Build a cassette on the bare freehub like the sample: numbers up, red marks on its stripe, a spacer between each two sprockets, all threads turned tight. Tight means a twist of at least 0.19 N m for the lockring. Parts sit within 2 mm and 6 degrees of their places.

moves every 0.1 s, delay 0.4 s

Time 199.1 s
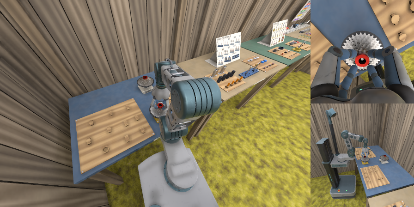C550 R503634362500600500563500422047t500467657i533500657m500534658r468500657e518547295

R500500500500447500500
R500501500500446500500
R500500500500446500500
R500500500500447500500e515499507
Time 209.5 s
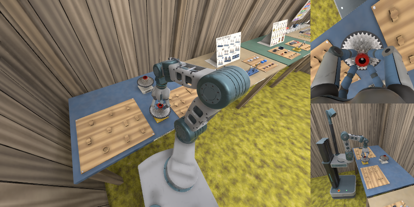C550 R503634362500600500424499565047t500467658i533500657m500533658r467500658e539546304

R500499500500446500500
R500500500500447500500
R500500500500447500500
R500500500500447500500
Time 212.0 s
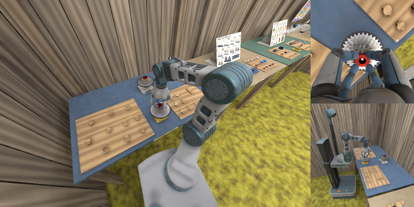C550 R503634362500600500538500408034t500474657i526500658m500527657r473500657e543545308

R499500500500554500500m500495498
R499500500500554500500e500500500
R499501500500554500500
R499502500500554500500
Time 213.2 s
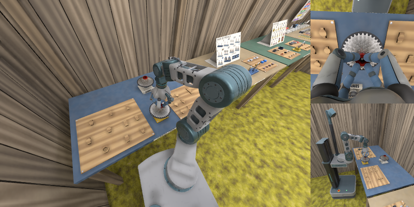C550 R503633362500600500406500533023t500479656i518500655m500521655r480500655e541546305

R501504501500554500500
R501504501500555500500e494501498
R501504501500555500500
R501504500500554500500
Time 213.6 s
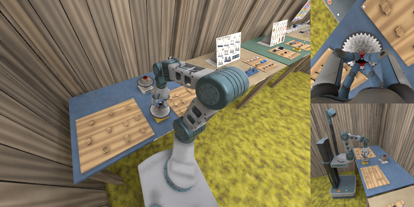C550 R503633362500600500458500591022t500479655i517500655m500520655r479500655e538546303

R501504500500554500500
R501504500499554500500
R501504500499554500500
R501504500499554499500
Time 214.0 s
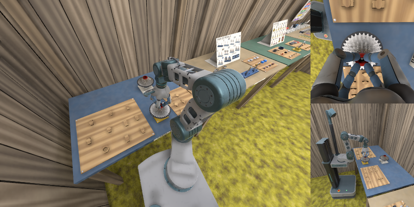C550 R503633362500600500537500593022t500479655i518500655m500520655r480500654e535546301

R501504499500554500500e489501497
R501504499500554500500e489501496
R501504499499554500500e486501496
R500504499499554500500e485500497
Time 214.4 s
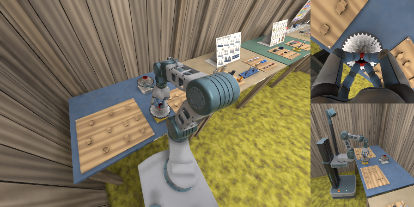C550 R503633362500600500592500539022t500479655i517500655m500520655r480500654e530547299

R500504499499554500500e485500496
R500504498499542500500e488500497
R499504499499521500500
hold
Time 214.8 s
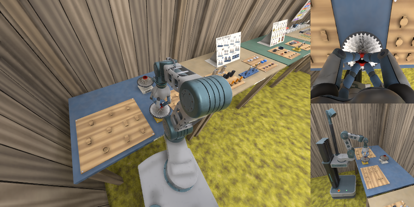C550 R503633362500600500592501460022t500479655i518500655m500520655r480500654e525547297

hold
R500504498500500500500
Rt500497500i501500500m500502500r499500500
Rt500492502i509500502m500508502r493500502
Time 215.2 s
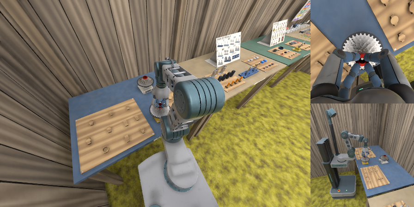C550 R503633363500600500563500422023t500479655i519500655m500521655r479500655e520547295

Rt500489502i514500502m500512502r489500502
R500504499i515500503m500512503r488500503
Ri516500504m500508502
Rt500498500i512500503m500503501
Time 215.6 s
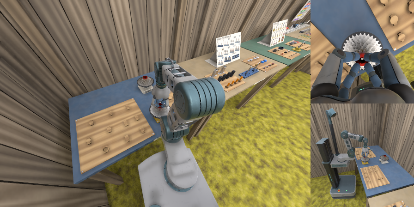C550 R503633362500600501562501422025t500477656i519500655m500521655r479500655e520547295

Ri503500500r499500500
R500499500500496500500i498500500
R500500501500479500500
R500500501500462500500
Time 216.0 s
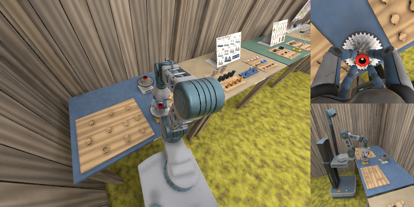C550 R503634362500600500562500422046t500468658i534500658m500533657r467500657e520547295

R500500500500453500500
R500500500500451500500
R500500500500451500500
R500500500500452500500e515499506
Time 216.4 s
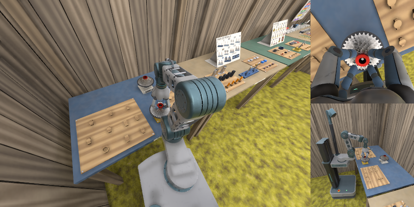C550 R503634362500600500577500437047t500467657i534500658m500533658r467500657e521547296

R500500500500452500500
R501500500500451500500
R500500500500451500500
R500500500500452500500
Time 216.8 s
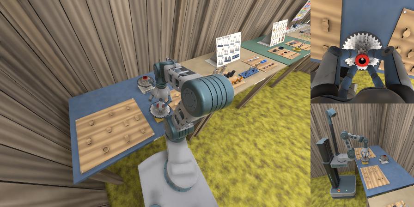C550 R503634362500600500600500504047t500467657i533500658m500533658r467500657e526547297

R500500500500452500500
R500500500500451500500
R500500500500451500500
R500500500500452500500
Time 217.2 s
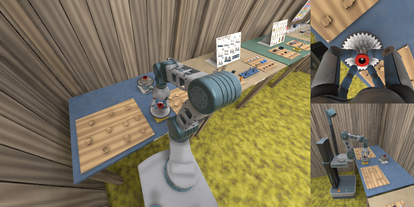C550 R503634362500600500572500570047t500467657i533500658m500533658r467500657e532547300

R500500500500452500500
R500500500500455500500
R500500500500472500500
R500500500500490500500
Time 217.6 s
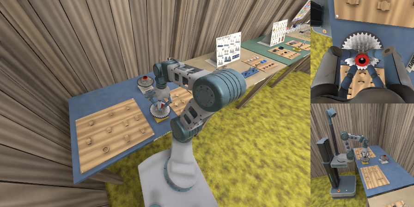C550 R503634362500600501507499600047t500467657i533500658m500533658r467500657e536546301

hold
hold
Rt500506500i493500500m500494500r506500500
Rt500512500i487500500m500488500r512500500
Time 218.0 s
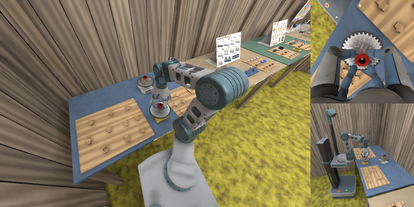C550 R503634362500600500456499590047t500467657i533500658m500533658r467500657e538546303

Rt500512500i487500499m500488500r512500500
Rt500502499i495500498m500496499r503500499
Rt500507496i487500493m500489494r511500494
Rt500514492i478500487m500479488r521500488
R500500500500503500500t500517491i474500485m500475486r525500486
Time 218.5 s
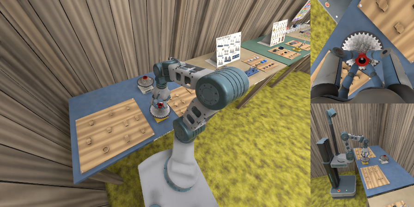C550 R503634362500600500456499590033t500474658i526500658m500526658r474500658e538546303

R500500500500518500500t500514493i478500488m500480489r521500489
R500502500499535500500t500509496i483500492m500484492
R500502500499544500500i482500491m500483491r517500491e496500500
R500502500500546500500t500510495i481500490m500482490r518500490
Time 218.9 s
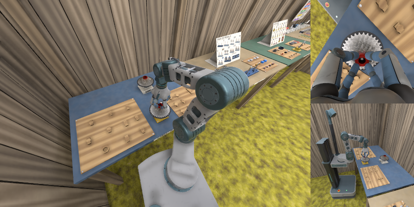C550 R503633362500600501457499590021t500479655i519500655m500519654r480500655e538546303

R501503499500547500500t500512494i480500489m500481489r521500489
R500503500500547500500
R500503500499547500500
R500503500499547500500
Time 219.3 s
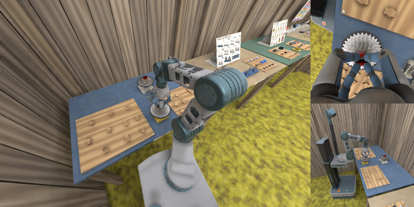C550 R503633362500600500505500600021t500480655i519500655m500519655r479500655e537546302

R500503499500547500500
R500504499500544500500
R500504499500528500500
R500504499500512500500
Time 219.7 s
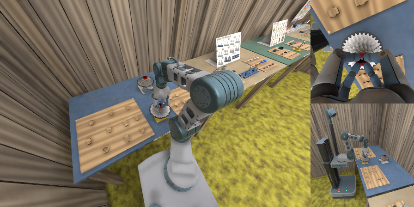C550 R503633362500600500566500575020t500480655i518500655m500519655r480500655e533546300

hold
hold
R500503500499517500500
R500503500499531500500
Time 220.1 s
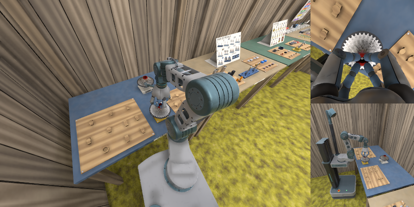C550 R503633362500600501594500535020t500480655i519500655m500520655r480500655e530547298

R499503500500523500500
R500503499500510500500
hold
hold
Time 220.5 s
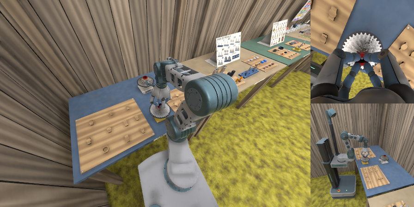C550 R503633362500600500598500519018t500481654i518500655m500519654r481500655e529547298

Rt500510495r520500489
Rt500504497i488500493m500488493r512500493
Rt500493501i504500499m500504499r497500499
Rt500485503i515500502m500515502r486500502
Rt500483504i518500503m500517503r483500503
R500502500t500489502i519500504m500515504r483500504
Rt500496501i509500502m500506502r493500502
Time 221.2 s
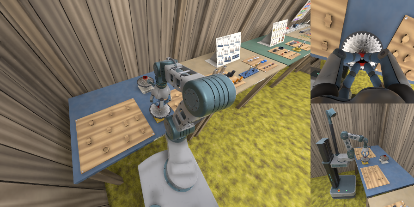C550 R503633362500600500600500507020t500481654i519500655m500520655r480500655e527547297

Ri502500500
R500499500i498500500r501500500
R500494500
R500486500
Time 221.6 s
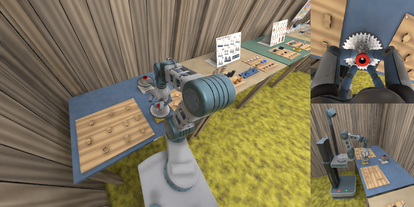C550 R503634362500600500600500505050t500465657i534500657m500534657r466500657e527547297

R501474498e506502494
R502465496
R505462492
R506465489
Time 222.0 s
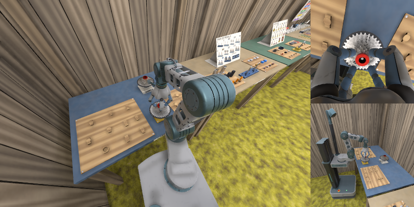C550 R503633362500600500600500505053t500464658i536500658m500536658r463500658e527547297

R506474489
R505484492
R503493496
hold
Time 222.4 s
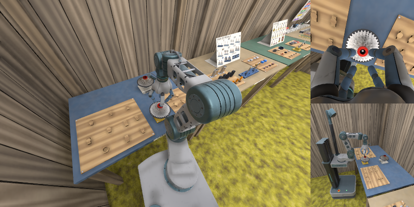C550 R504619360500600501600500505053t500464658i535500658m500536658r464500658e530548293

hold
hold
hold
hold
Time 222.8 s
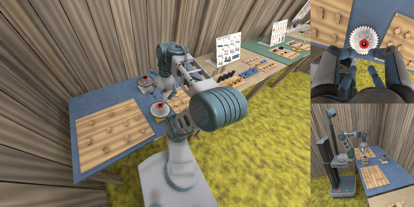C550 R506611357500600500600500505053t500464658i535500658m500536658r464500658e531550289

hold
hold
hold
hold
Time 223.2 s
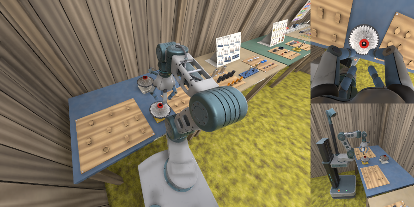C550 R506611357500600500600500505053t500464658i535500658m500536658r464500658e531550289

hold
hold
hold
hold
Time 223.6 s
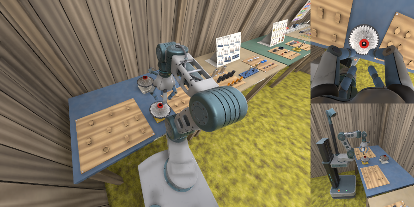C550 R506611357500600500600500505053t500464658i535500658m500536658r464500658e531550289

done
